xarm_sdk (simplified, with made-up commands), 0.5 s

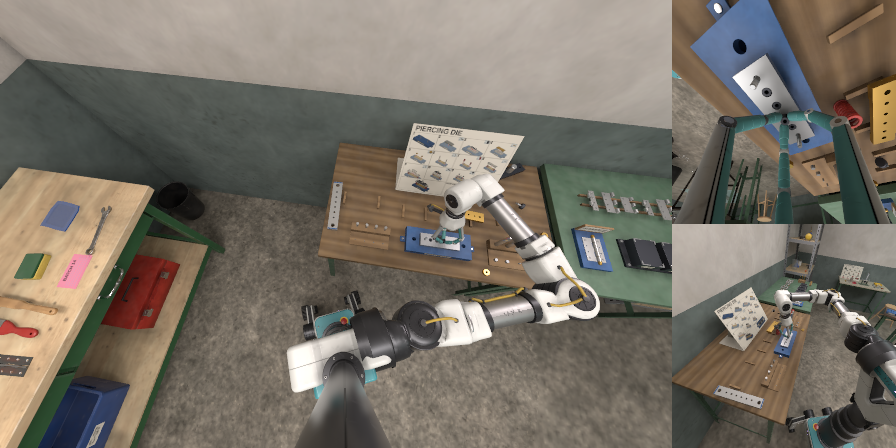R 292 -522 58, -23 -15 -96, 11 -99 13, 9, tips 0 -10 199, 11 6 199, -10 6 199. Base. Camera 133 -26 938, 36 -9 -93, -26 -97 -1
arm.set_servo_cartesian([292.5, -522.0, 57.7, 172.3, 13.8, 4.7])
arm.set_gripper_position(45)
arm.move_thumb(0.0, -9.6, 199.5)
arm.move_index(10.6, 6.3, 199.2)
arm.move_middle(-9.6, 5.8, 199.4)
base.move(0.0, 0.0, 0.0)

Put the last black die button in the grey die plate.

arm.set_servo_cartesian([292.7, -522.9, 55.9, 175.9, 7.6, 5.4])
arm.set_gripper_position(0)
arm.move_thumb(0.0, -2.9, 197.4)
arm.move_index(2.6, 1.0, 196.2)
arm.move_middle(-0.4, -0.1, 195.7)
base.move(0.0, -0.2, 0.0)
